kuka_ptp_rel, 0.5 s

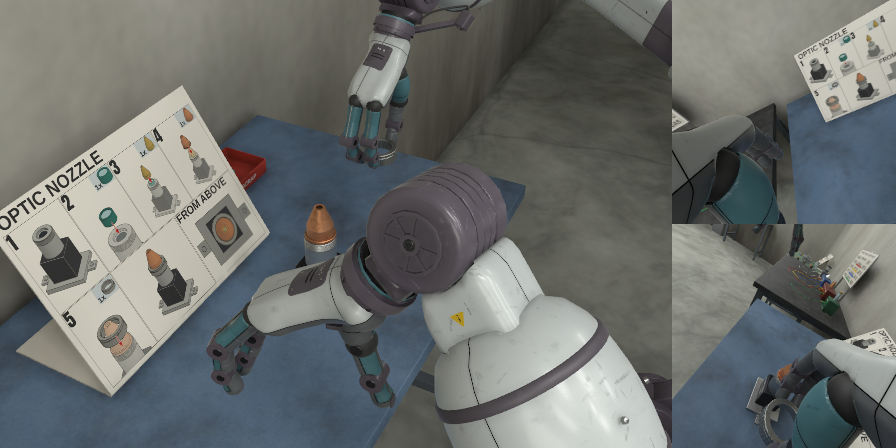R joints 144 50 -92 113 108 -60 -5, 670 -64 1012, 0 -1 -100, 37 93 -1, 49, tips 21 23 153, 34 92 154, 8 92 154. L joints 84 73 -6 114 76 -101 25, 626 496 1096, 0 0 -100, -100 0 0, 119, tips 21 14 152, 30 -130 154, 6 -130 154. Torso joints 273. Base. Camera 465 975 1674, 21 -76 -61, -97 -24 -3

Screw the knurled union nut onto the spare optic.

R: PTP_REL {A1 -6.68, A2 -15.98, A3 4.88, A4 -18.59, A5 11.33, A6 -8.80, A7 -29.67}
R: GRIP(34.3)
L: PTP_REL {A1 -0.82, A2 0.16, A3 0.31, A4 0.23, A5 -0.01, A6 0.37, A7 0.09}
SET_torso({t1 3.1})
